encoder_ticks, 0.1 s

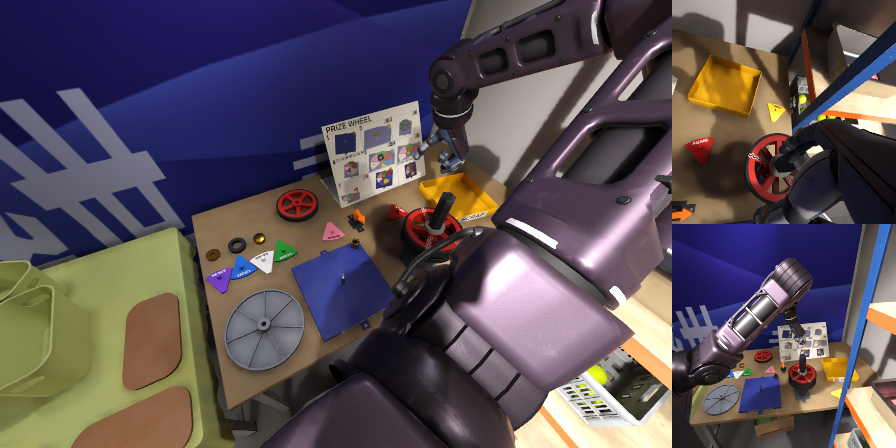R joints 16 133 -48 107 109 -62 140, 253 -548 365, 40 9 -91, -74 -55 -38, 58, tips 13 6 105, 20 77 106, 5 75 105, -8 34 55, -18 33 50. Torso joints 763. Base. Head -48 50. Camera 101 -61 700, 43 -48 -77, -74 -67 0
2230,3556,1497,3268,3283,1342,3636,58,13,6,105,20,77,106,5,75,105,-8,34,55,-18,33,50,763,0,0,2048,1501,2616

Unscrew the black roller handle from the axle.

2268,3559,1390,3251,3367,1323,3687,45,13,5,104,20,74,105,5,73,105,-8,34,56,-17,33,51,763,0,0,2048,1502,2616
